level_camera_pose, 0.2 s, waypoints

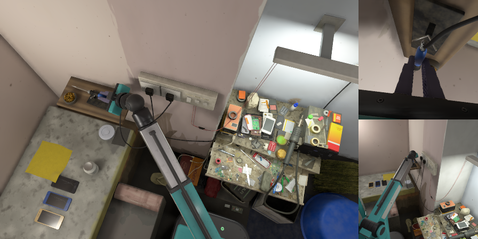R -354 1120 564, -68 60 42, -34 24 -91, 15. Camera 2075, 0 93 37, 100 0 0
R411780391432560542466524409015

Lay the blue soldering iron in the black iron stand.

R411780391432560542466524409000
